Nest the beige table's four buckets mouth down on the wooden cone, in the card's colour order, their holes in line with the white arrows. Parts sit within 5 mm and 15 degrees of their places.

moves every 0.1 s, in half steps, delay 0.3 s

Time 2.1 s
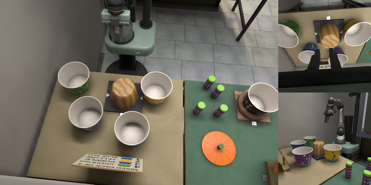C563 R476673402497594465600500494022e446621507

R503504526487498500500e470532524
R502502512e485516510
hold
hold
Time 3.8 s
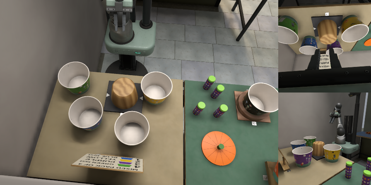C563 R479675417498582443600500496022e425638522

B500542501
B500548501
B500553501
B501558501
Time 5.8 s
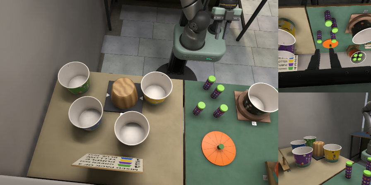C563 R594675406498582443600500497022e538638511

hold
hold
hold
hold
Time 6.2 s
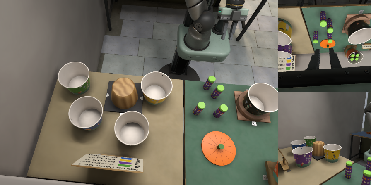C563 R599674406498582443600500497022e545638510

R488504496504498501500
R471508491509496501500
R448514485515494501500
R429520479522492501500e477504476
R414526473526490501500e473502465
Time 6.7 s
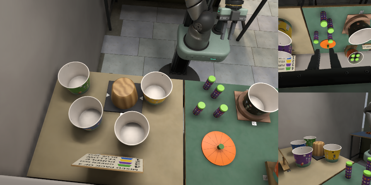C563 R598675406499583444600500498022e544638510

R405528470527488503500e476498462
R400528470525488504500e479496459
R398528469525488504500e480494456
R398526469523488505500e481496452
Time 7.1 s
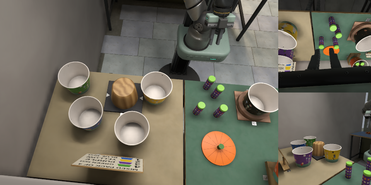C563 R583679401502591458600500504022e540639505

R397526467519488506500e478498450
R399526466517488505500e476504451
R399524466514488504500e472510452
R399524466510488503500e469516456
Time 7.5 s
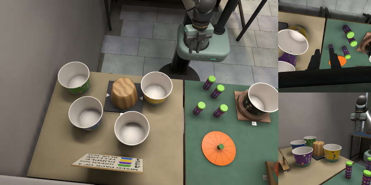C563 R561685394503597476599500514022e534638495

R398524464506488504500e466522457
R399524462501488504500e463530460
R399524462499488503500e462536465
R397524462494488502500e459542468
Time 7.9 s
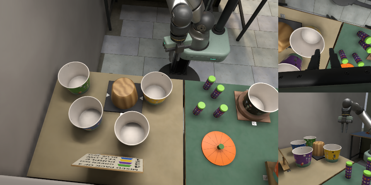C563 R538691387503599487597500524022e528640484

R399524460491488499500
R400524457487488498500
R400524457483488500500
R400522457480488499500
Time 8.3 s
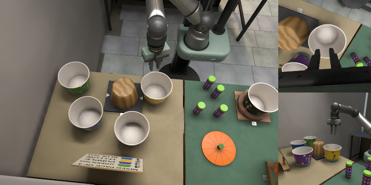C563 R516697378504599487594501533022e519649476

R400522457477488495500
R401522455475488494500
R399520455472490493500e468572463
R401518455470490494500e469578456
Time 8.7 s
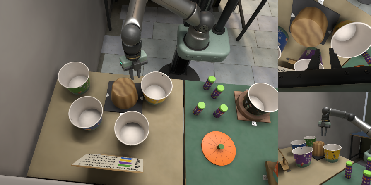C563 R494702369508597477591503542022e511660470

R404520456469488492500e481560447
R411518459471490491500e493542439
R421514464474492492500
R442510474480494497500
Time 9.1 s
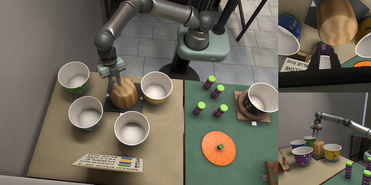C563 R472707360516590459587507549022e504676461

R464506483487498498500
R482498492493500498500
hold
hold
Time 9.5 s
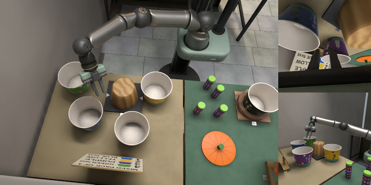C563 R455711352525580446583511554022e503685447

R501500502
hold
R500500500
R499502498
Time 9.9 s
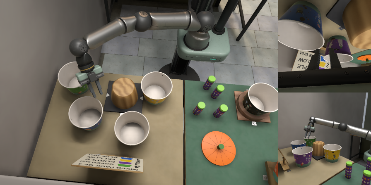C563 R453711351526578443583512554022e503686443

R502506495
R505514490
R507524483
R509532478
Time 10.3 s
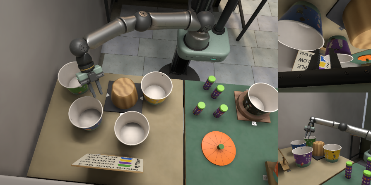C563 R453711351526578443583512554022e503686444

R507538478e501506496
R504538482500500500497e502500495
R500530489
R500522494
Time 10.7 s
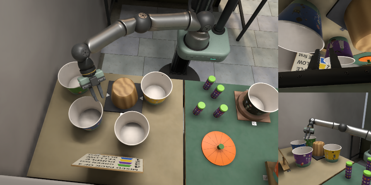C563 R455716348526578443583512554022e503689443

R499512498500500500497
hold
R500500500500500500497
R500500500
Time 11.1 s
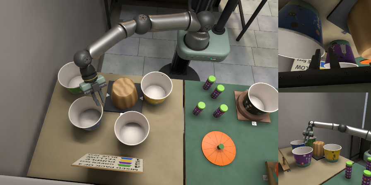C563 R455723345526578443583512554019e503690442

R500500500500500500497
hold
R500500500500500500497
hold
